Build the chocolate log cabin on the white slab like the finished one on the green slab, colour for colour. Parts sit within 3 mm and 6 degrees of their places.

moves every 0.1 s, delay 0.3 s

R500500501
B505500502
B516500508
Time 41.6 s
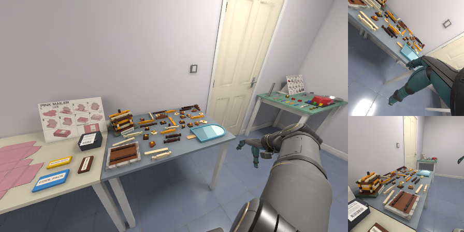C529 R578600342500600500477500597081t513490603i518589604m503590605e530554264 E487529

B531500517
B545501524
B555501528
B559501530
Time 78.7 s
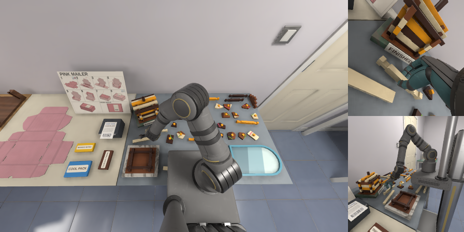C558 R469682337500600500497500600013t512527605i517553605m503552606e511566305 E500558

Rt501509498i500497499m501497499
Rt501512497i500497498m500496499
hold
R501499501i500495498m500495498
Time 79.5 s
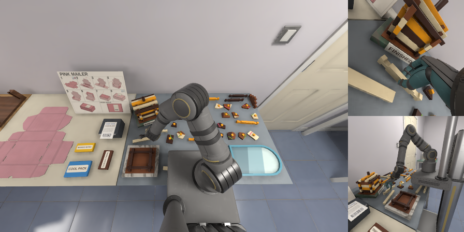C558 R470682337500600500497500600010t513529605i518551605m503550606e511566305 E500558

R487463471
R479469457
R474476447
R472481443
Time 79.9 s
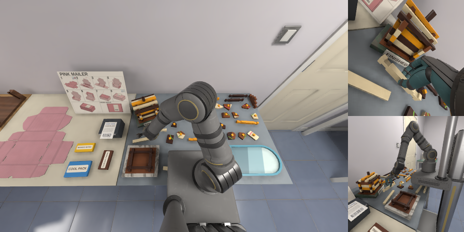C558 R468672334499600500497500600010t513529605i518551605m503550606e514561300 E500558

R472484443
R473489445
R479500456
R486512469
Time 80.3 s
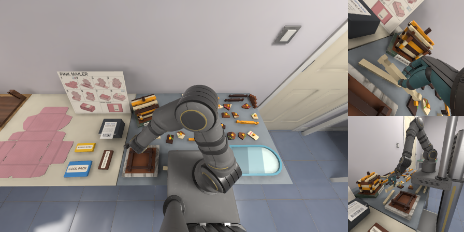C558 R459663315499600501497499600010t513529605i518551605m503550606e513556292 E500558

R493517485
R498516495499499500500
R500511500
R501507501
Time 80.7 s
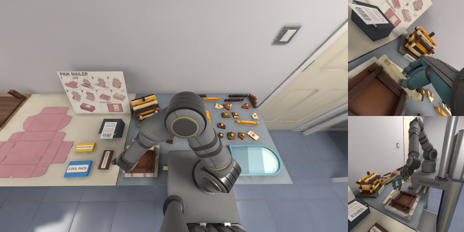C558 R451664300500600500497500600010t513529605i518551605m503550606e507559289 E500558

hold
hold
hold
hold
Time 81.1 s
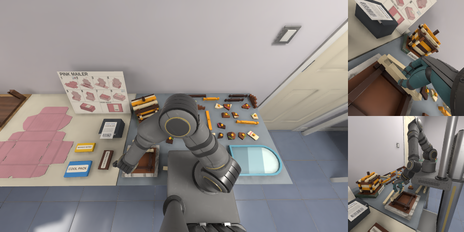C558 R451668300500600500497500600010t513529605i518551605m503550606e503562290 E500558

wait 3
R501501500501499498500
R501503499501497497500
R501507499
R501509500
R501510501
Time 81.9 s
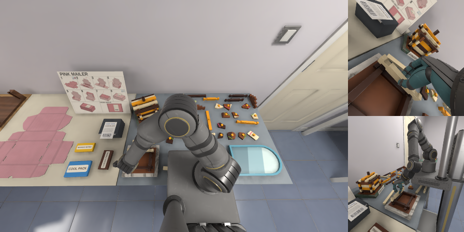C558 R451669300501600500496500600010t513529605i518551605m503550606e503562290 E500558

R501508501
R501505500
R501502500
hold
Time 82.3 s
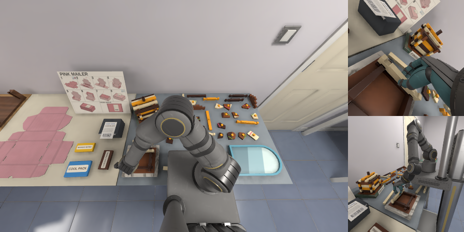C558 R451672299502600501494500600010t513529605i518551605m503550606e501564291 E500558

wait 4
Rt500505499i500498499m500497499
Rt501500500i500499500m500499500
Rt500499500i500501500m500501500
Rt500499500i500502500m500502500
Rt500498500i500503500m500503500
Rt500497500i500503500m500503500
R501499501t500495499i500504500m500505499
Ri500502500
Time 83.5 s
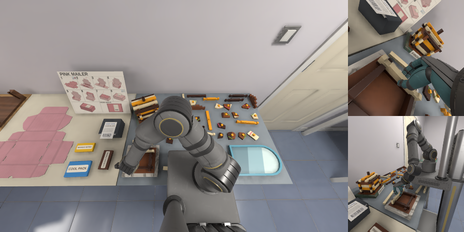C558 R451673299502600501494500600013t513527605i518553605m503552606e500565291 E500558

Rm500502499
Rt500499500
hold
hold
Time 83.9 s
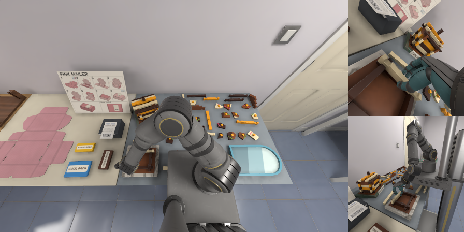C558 R451673299502600501494500600022t513522604i518557605m503557605e500565291 E500558

R501495500
R501489500
R501481501
R501476501
R501478501
hold
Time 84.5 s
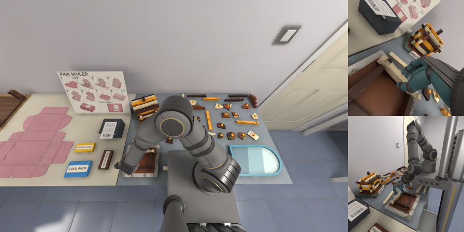C558 R451672299502600501494500600022t513522604i518557605m503557605e501564291 E500558

hold
hold
hold
B502503500
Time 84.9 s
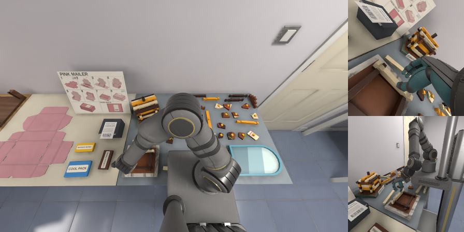C558 R451665299502600501494499600022t513522604i518557605m503557605e505560289 E500558

B507512500
B513520500
B513521500
B508512500
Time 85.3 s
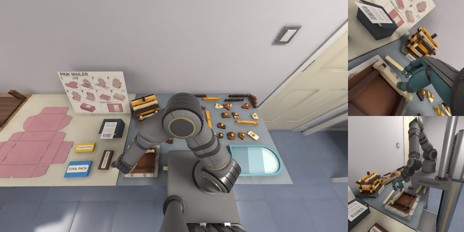C558 R451664300502600501494499600022t513522604i518557605m503557605e505560289 E500558

hold
hold
hold
R499500501
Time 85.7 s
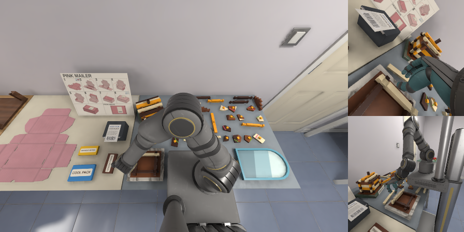C558 R452665299503600500494500600022t513522604i518557605m503557605e506560289 E500558

hold
hold
hold
R507500509500504500500
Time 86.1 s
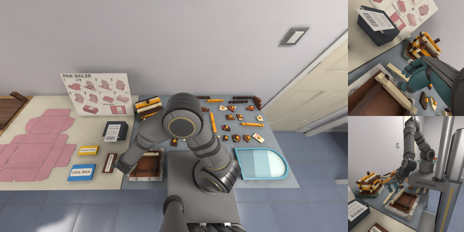C558 R451665299503600501494500600022t513522604i518557605m503557605e505560289 E500558

R514500517500508500500
R520500524500511500500
R522500527500512500500
R527500534500515500500
R532500541500519501500
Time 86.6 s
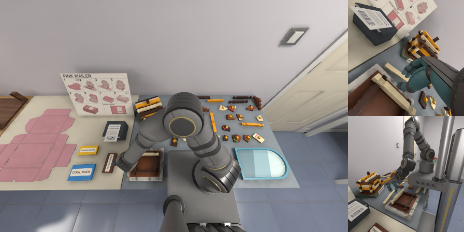C558 R453665302503600501498499600022t513522604i518557605m503557605e506559290 E500558

R537501546500521501500
R539501548500522500500
R539501549500522500500
R538500549500522500500
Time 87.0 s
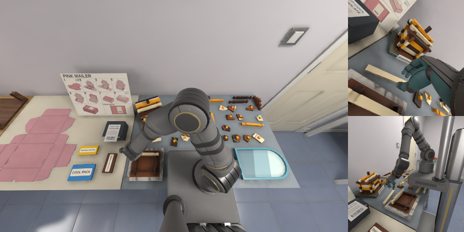C558 R462665313502600500516500599022t513522604i518557605m503557605e510558292 E500558

R538501549500523500500
R538501548500523500500
R539501548501522500500
R539501548501522500500
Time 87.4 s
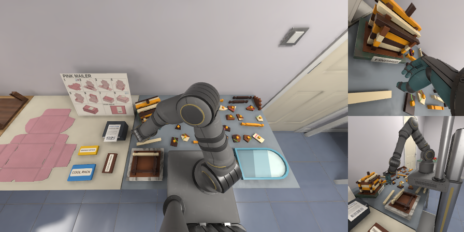C558 R475665330502600499542500591022t513522604i518557605m503557605e515558296 E500558

R539501548501522500500
R539501548500522501500
R539501549500522501500
R539501548501522500500
